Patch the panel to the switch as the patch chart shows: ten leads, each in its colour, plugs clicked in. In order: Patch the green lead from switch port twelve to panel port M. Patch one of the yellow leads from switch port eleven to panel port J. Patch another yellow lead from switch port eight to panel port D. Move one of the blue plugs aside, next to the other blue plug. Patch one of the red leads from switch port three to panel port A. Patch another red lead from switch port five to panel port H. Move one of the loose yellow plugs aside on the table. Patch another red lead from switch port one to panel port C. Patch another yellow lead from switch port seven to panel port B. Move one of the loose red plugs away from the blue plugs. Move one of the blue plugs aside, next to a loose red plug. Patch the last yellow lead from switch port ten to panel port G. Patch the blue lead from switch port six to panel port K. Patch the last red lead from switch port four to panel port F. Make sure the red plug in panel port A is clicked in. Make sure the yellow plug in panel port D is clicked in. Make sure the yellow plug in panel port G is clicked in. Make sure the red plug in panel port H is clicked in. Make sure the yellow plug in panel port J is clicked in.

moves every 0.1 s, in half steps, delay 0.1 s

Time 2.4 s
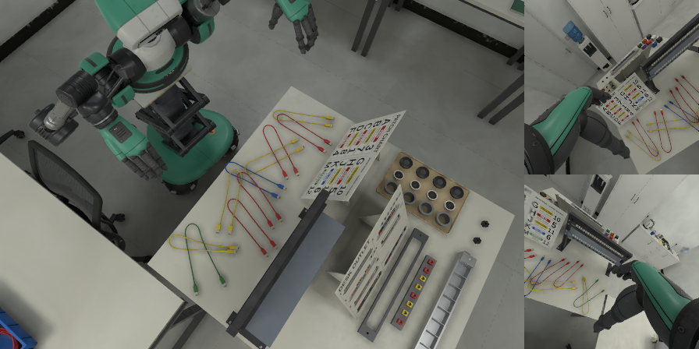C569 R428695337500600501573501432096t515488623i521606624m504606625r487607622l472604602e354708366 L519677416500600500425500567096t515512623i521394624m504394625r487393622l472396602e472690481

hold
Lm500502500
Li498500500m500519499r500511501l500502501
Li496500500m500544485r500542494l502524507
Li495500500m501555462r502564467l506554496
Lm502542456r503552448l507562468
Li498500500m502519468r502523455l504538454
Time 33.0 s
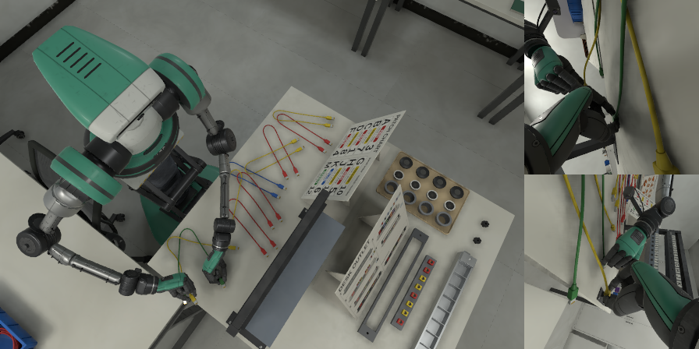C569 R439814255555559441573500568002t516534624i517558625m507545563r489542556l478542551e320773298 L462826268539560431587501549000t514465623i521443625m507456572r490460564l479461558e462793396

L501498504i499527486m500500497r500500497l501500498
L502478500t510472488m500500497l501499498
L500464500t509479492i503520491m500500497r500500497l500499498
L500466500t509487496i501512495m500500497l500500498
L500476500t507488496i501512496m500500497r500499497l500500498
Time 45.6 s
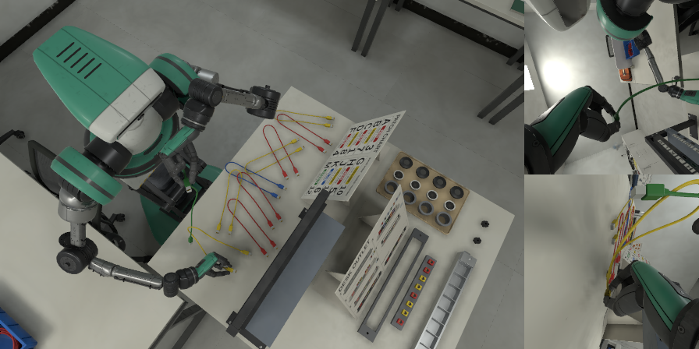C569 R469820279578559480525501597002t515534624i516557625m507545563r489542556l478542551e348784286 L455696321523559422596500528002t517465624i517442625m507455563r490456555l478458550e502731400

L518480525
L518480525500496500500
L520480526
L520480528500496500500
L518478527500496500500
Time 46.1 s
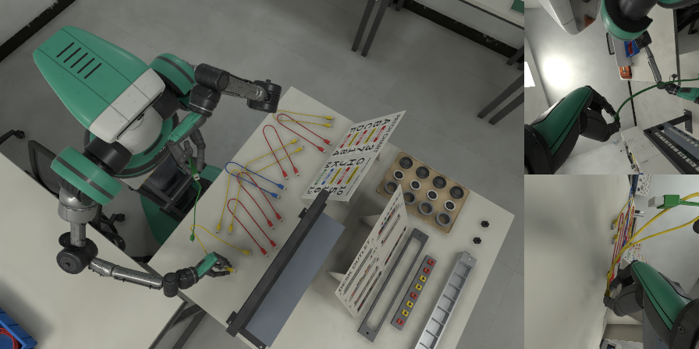C569 R469820279578559480525501597002t515534624i516557625m507545563r489542556l478542551e348784286 L460691327525559423595500530002t517465624i517442625m507455563r490456555l478458550e504729404

L518480525
L518480525502498500500
Rt503517494 L518480525502496500500
L518480525
L516482523500496500500
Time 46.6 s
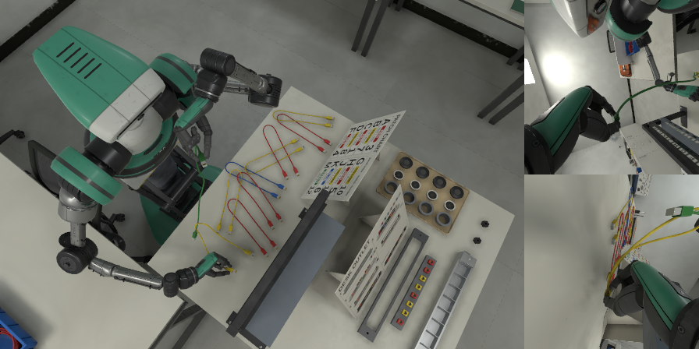C569 R469820279578559480525501597002t515534624i516557625m507545563r489542556l478542551e348784286 L465686333527559424594500533002t517465624i517442625m507455563r490456555l478458550e504726407

L515484519
L510488514
L507492509
hold
hold
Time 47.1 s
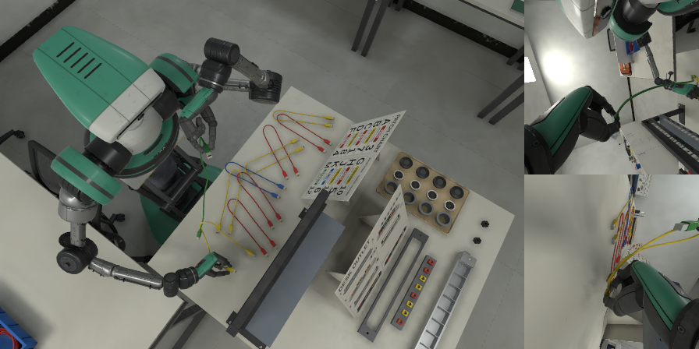C569 R469820279578559480525501597002t516534624i516557625m507545563r489542556l478542551e348784286 L468684337528559424594500535002t517465624i517442625m507455563r490456555l478458550e505725410

hold
hold
hold
hold
hold
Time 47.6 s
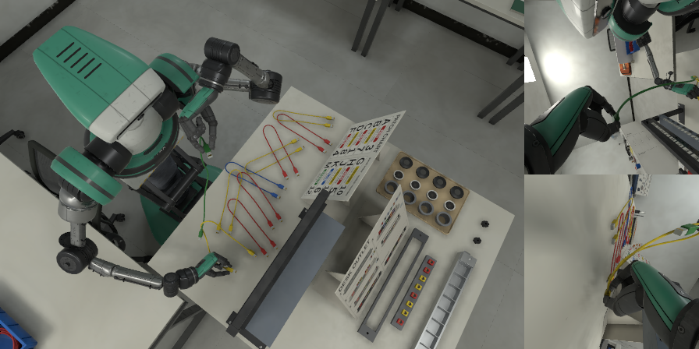C569 R469820279578559480525501597002t516534624i516557625m507545563r489542556l478542551e348784286 L468684337528559424594500535002t517465624i517442625m507455563r490456555l478458550e505725410

hold
hold
hold
hold
hold
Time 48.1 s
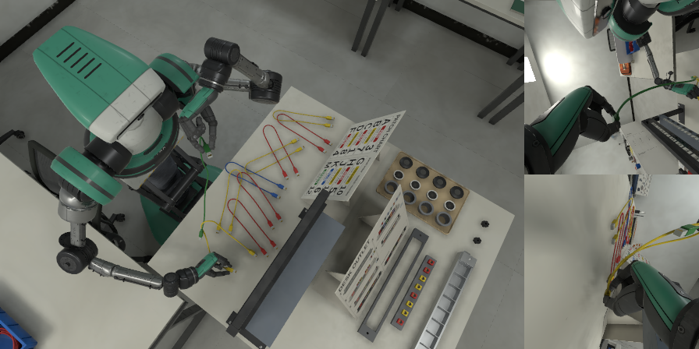C569 R469820279578559480525501597002t516534624i516557625m507545563r489542556l478542551e348784286 L468684337528559424594500535002t517465624i517442625m507455563r490456555l478458550e505725410

hold
hold
hold
hold
L501500504500498500500
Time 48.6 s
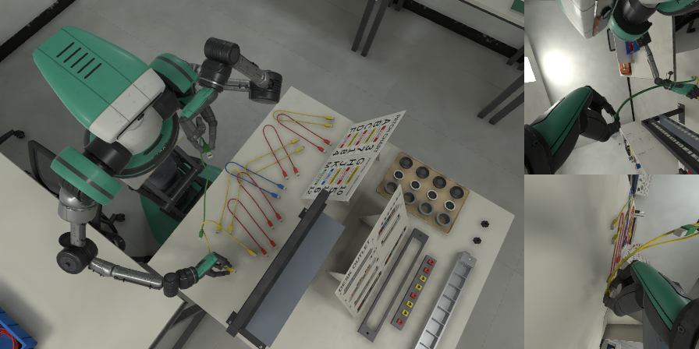C569 R469820279578559480525501597002t516534624i516557625m507545563r489542556l478542551e348784286 L468684337528559424594500535002t517465624i517442625m507455563r490456555l478458550e505725410

L505500509
L512500516500498500500
L516500523500496500500
L519500530
L521502534500494500500
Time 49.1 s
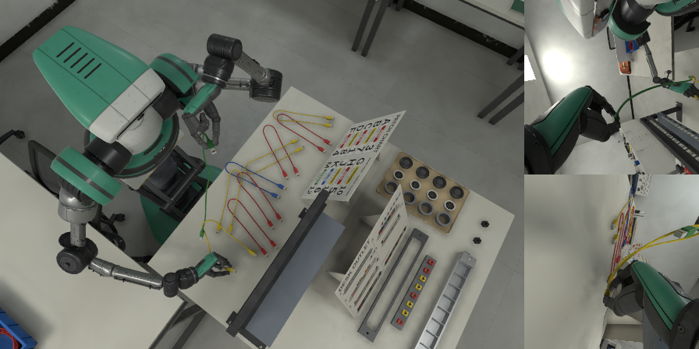C569 R469820279578559480525501597002t516534624i516557625m507545563r489542556l478542551e348784286 L470684340530559425593500537002t517465624i517442625m507455563r490456555l478458550e505725412

L522502536500494500500
Rt501516494 L524502536500494500500
L524500536500496500500
L524500536502494500500
L524500536
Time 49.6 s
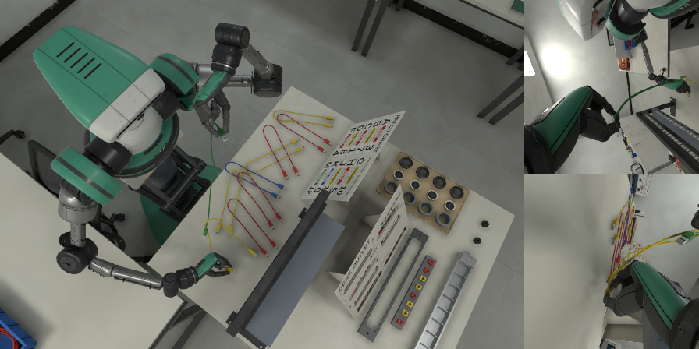C569 R469820279578559480525501597002t515534624i516558625m507545563r489542556l478542551e348784286 L476684349533558426591501541002t517465624i517442625m507455563r490456555l478458550e506728419

L524502536502494498500
L524500536500494500500
L522500536500494500500
L522500536500494500500
L523502534e497504530
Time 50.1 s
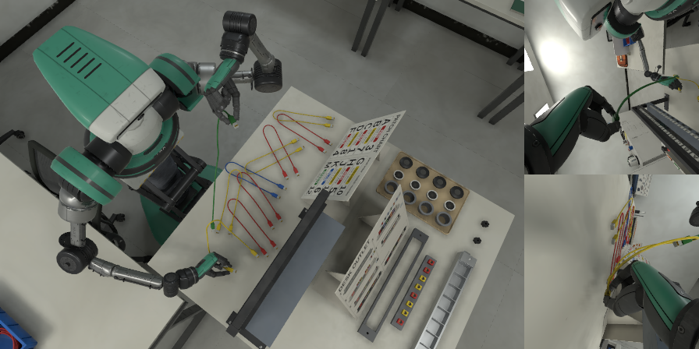C569 R469820279578559480525501597002t515534624i516558625m507545563r489542556l478542551e348784286 L483684358536559428589500545002t517465624i517442625m507455563r490456555l478458550e506730426

L521502532502496500500
L520500528500496500500
L513500520500496500500
L508500511t500488496
L503500505502498500500
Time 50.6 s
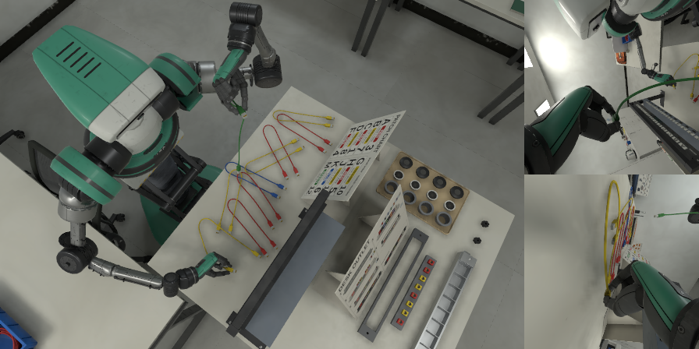C569 R469820279578559480525501597002t515534624i516558625m507545563r489542556l478542551e348784286 L487685365539558429588500548002t517466624i517442625m507455563r490456555l478458550e506732432

hold
hold
hold
hold
hold
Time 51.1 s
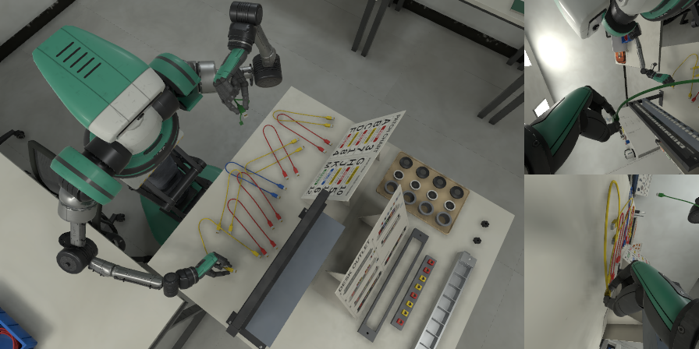C569 R469820279578559480525501597002t515534624i516558625m507545563r489542556l478542551e348784286 L488685365539559429587500549002t516466624i517442625m507455563r490456555l478458550e506731432

hold
hold
hold
Lt502487496
hold
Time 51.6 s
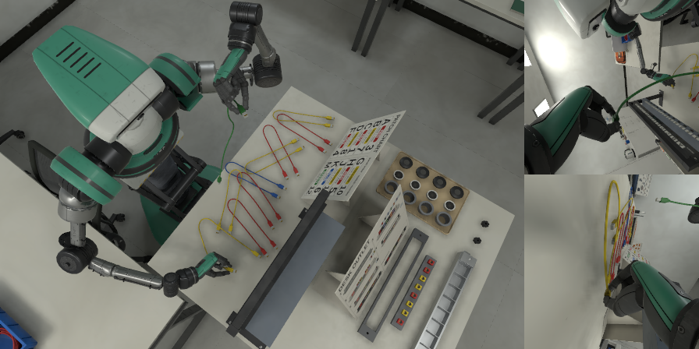C569 R469820279578559480525501597002t515534624i516558625m507545563r489542556l478542551e348784286 L488685365539559429587500549002t516466624i517442625m507455563r490456555l478458550e506731432

hold
hold
hold
hold
hold
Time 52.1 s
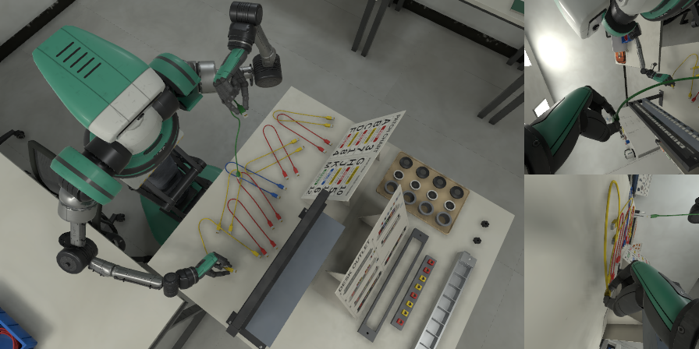C569 R469820279578559480525501597002t515534624i516558625m507545563r489542556l478542551e348784286 L488685365539559429587500549002t516466624i517442625m507455563r490456555l478458550e506731432

hold
hold
hold
hold
hold
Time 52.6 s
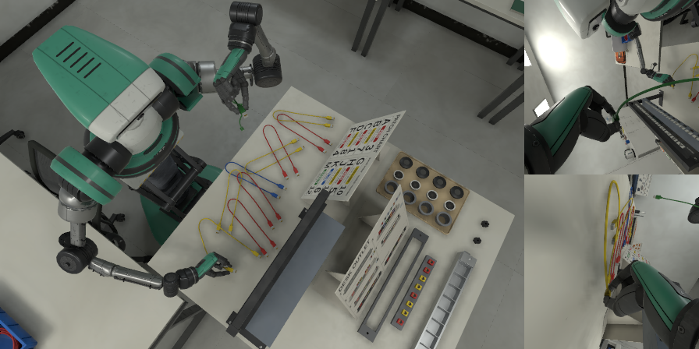C569 R469820279578559480525501597002t515534624i516558625m507545563r489542556l478542551e348784286 L488685365539559429587500549002t516466624i517442625m507455563r490456555l478458550e506731432

hold
hold
hold
hold
hold
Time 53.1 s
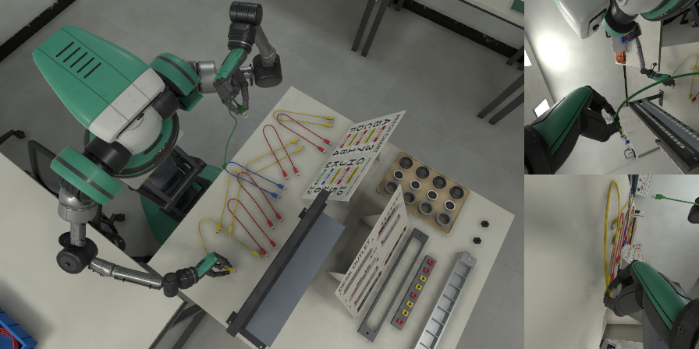C569 R469820279578559480525501597002t515534624i516558625m507545563r489542556l478542551e348784286 L488685365539559429587500549002t516466624i517442625m507455563r490456555l478458550e506731432

hold
Lt503487496i501512496
hold
hold
hold
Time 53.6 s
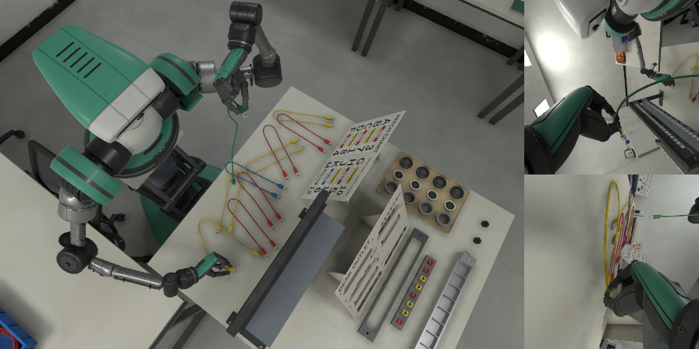C569 R469820279578559480525501597002t515534624i516558625m507545563r489542556l478542551e348784286 L488685365539559429587500549002t517465624i516441625m507455563r490456555l478458550e506731432

hold
hold
hold
hold
hold
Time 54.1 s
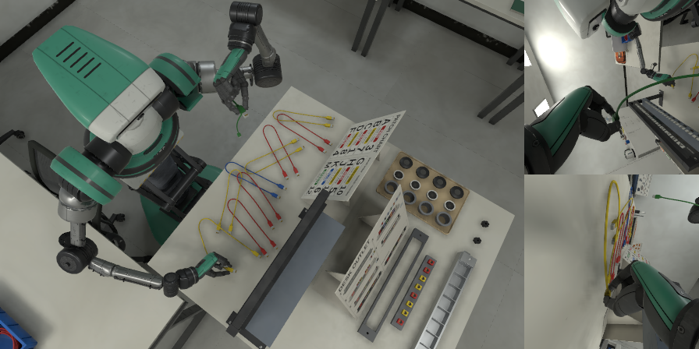C569 R469820279578559480525501597002t515534624i516558625m507545563r489542556l478542551e348784286 L488685365539559429587500549002t517465624i516441625m507455563r490456555l478458550e506731432

hold
hold
Lt501488496i502513495
hold
R502500502500502500500
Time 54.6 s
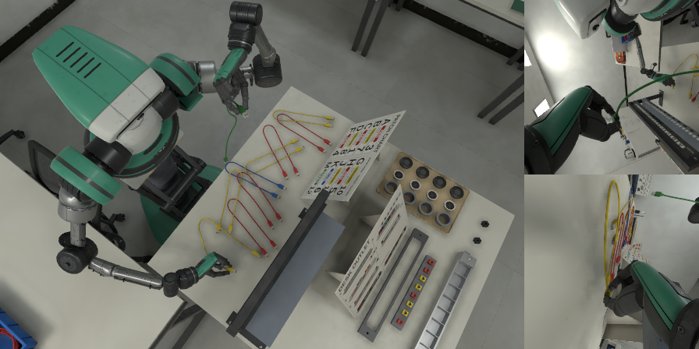C569 R469820279578559480525501597002t515534624i516558625m507545563r489542556l478542551e348784286 L488685365539559429587500549002t517465624i516441625m507455563r490456555l478458550e506731432

R505500507500506500500
R510504514500514498500
R515506521498522498500
R521510530498530498500
R525510533499534496500 L500498502
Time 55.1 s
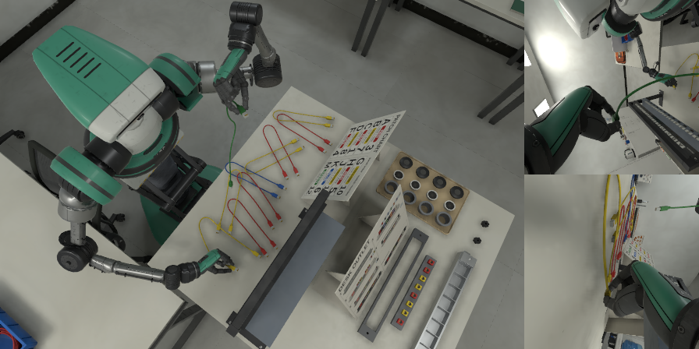C569 R472821282576558471535501594002t515534624i516557625m507545563r489542556l478542551e347785288 L488685365539559430587500549002t517465624i516442625m507455563r490456555l478458550e506731432

R523516532499530496500
R520522526499524496500 Lt500488496
R513524518498514498500
R507520509500508500500t502515495i503484494
R502510502500502500500t501507498i501493498
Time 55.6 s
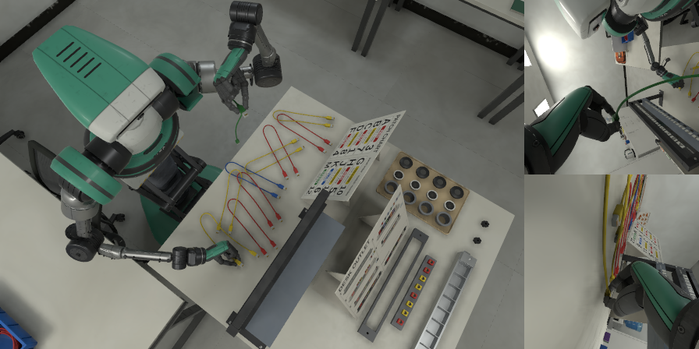C569 R477826287570555455553501585002t515534624i516557625m507545563r489542556l478542551e349791296 L488685366539559429587500549002t516465624i516441625m507455563r490456555l478458550e506731432

Rt500499500i500501500
hold
Rt500498500i500501500
Rt500498500i500502500
Rt500496500i499504500 L500500500
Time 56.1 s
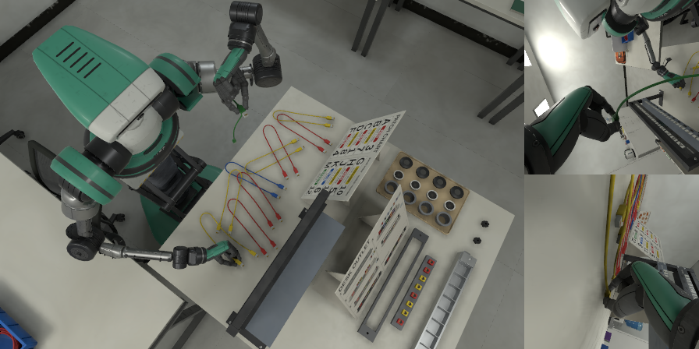C569 R477827287570556455554501584006t515532624i516560625m507545563r489542556l478542551e349792297 L488685366539559429587500549002t516465624i516441625m507455563r490456555l478458550e506731432

Rt500493500i499508500m500498503r500499502l500498504
Rt500495501m500499504r500498506l500499503
Rm500499508r500500505l501498506
Ri500502500r500499503l501500503
R498494502m500500503r500500502l500500503
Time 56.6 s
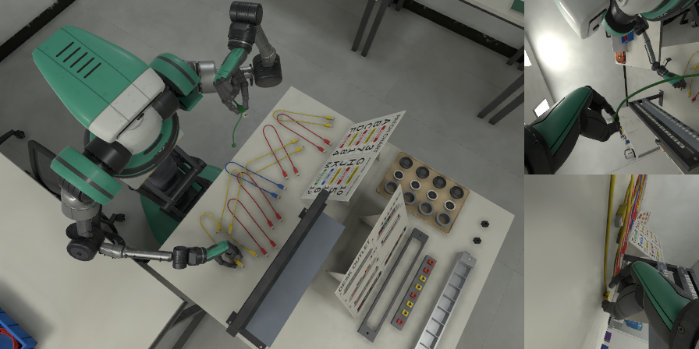C569 R477827287570556455554501584015t514525625i515568626m507543569r490541561l478540556e349792297 L488685366539559429587500549002t516465624i516441625m507455563r490456555l478458550e506731432

R493486503m500500502r500500502l500500502
R486472500m500500502r500500502
R478458496r500500502
R470452485500502500500m499500502r500500502l501500501
R466454472r500500502
